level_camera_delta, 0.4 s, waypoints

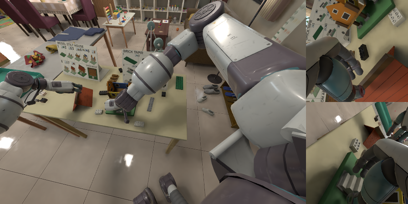R -233 590 368, 3 89 46, -100 0 6, 50, tips 22 23 153, 33 93 154, 9 93 155. L -548 544 475, -14 87 48, -96 0 -28, 24, tips 21 -36 153, 34 -80 154, 9 -80 155. Base. Head -30 55. Camera 651, 0 82 57, 100 0 0

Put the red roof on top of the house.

R506447492500507500500t500500500i500501500m500500500 L500524499500500500489t500494500i500504500m500506500 B500500500
